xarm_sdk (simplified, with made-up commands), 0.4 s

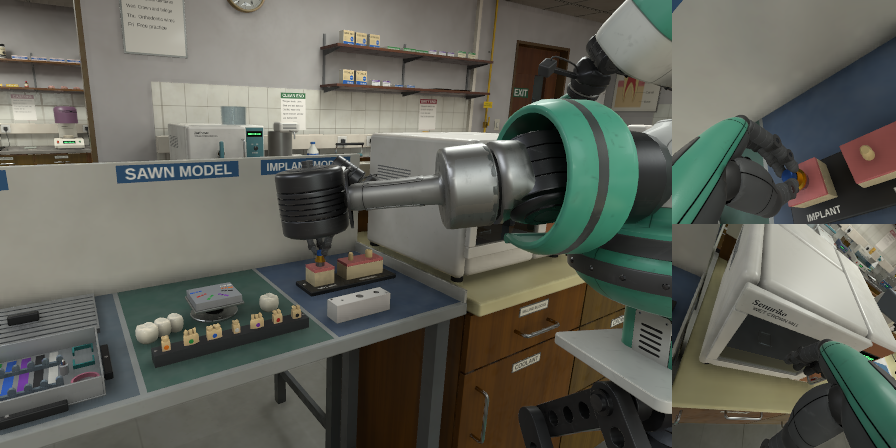R 392 -30 333, 0 0 -100, 100 0 0, 96, tips 15 -12 123, 21 106 124, 4 106 125, -13 107 122, -28 104 102. L 526 443 95, -2 -1 -100, -84 -54 2, 5, tips 16 -36 124, 24 -54 125, 6 -58 125, -9 -40 61, -21 -39 55. Base. Camera -468 551 411, 96 -14 -24, -14 -99 2
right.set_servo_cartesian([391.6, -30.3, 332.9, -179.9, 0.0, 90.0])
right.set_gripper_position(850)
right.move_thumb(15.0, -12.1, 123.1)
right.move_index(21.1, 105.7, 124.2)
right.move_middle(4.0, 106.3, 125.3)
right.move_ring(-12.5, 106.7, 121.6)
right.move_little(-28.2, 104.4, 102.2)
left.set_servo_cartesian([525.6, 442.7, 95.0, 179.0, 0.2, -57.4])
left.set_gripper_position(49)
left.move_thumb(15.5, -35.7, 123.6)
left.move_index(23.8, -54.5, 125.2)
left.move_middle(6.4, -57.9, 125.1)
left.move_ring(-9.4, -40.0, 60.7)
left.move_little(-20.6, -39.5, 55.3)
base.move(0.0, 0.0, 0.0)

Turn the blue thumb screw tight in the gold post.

right.set_servo_cartesian([391.6, -30.3, 332.8, -179.9, 0.0, 90.0])
left.set_servo_cartesian([524.5, 441.5, 96.6, 179.5, -0.9, -103.3])
left.set_gripper_position(0)
left.move_thumb(16.6, -55.6, 115.6)
left.move_index(21.5, -44.8, 121.3)
left.move_middle(5.8, -47.8, 120.0)
left.move_ring(-10.3, -41.0, 57.1)
left.move_little(-20.9, -40.6, 52.0)
